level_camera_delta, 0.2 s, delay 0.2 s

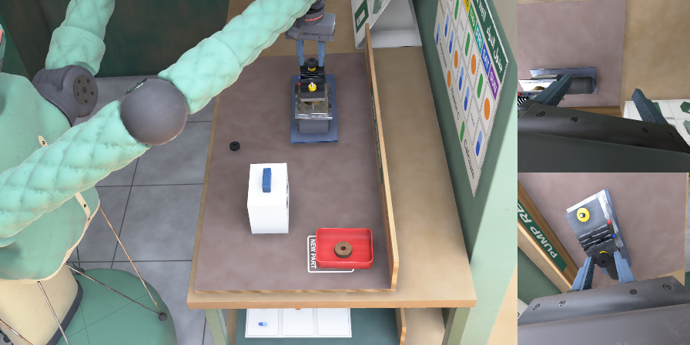R 42 934 1231, 0 100 0, -98 0 22, 37. L -32 888 1423, 0 100 0, 31 0 95, 110. Camera 1125, -7 73 68, 100 9 0

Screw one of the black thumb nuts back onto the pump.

R501500500500432500500 L500500500500500500500
